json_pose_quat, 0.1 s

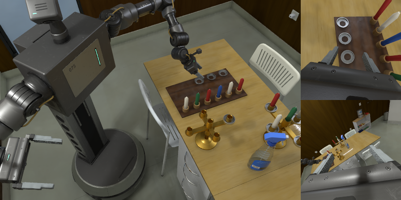R 390 -398 579, 80 52 -30, 49 -86 -16, 110. L 446 556 94, 54 34 -77, 53 -85 -1, 74. Camera 792 -488 1195, -36 51 -78, 86 51 -6
{"right": {"position": [0.390, -0.398, 0.579], "rotation": [0.214, -0.790, -0.161, -0.552], "gripper": 0.110}, "left": {"position": [0.446, 0.556, 0.094], "rotation": [0.096, -0.905, -0.258, -0.326], "gripper": 0.074}}

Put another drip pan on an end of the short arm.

{"right": {"position": [0.391, -0.398, 0.579]}, "left": {"position": [0.444, 0.557, 0.066], "rotation": [0.096, -0.904, -0.259, -0.326]}}
